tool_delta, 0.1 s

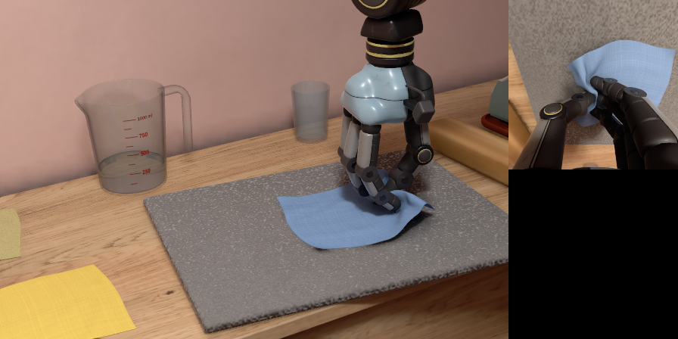R 155 488 1001, -1 100 0, -96 -1 -27, 0, tips 0 -9 177, 30 3 178, 0 14 178, -30 4 179. Camera 1368, -2 41 91, 100 5 0

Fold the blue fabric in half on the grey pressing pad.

R500506487500500500499t500506497i500497499m500495499r500498499
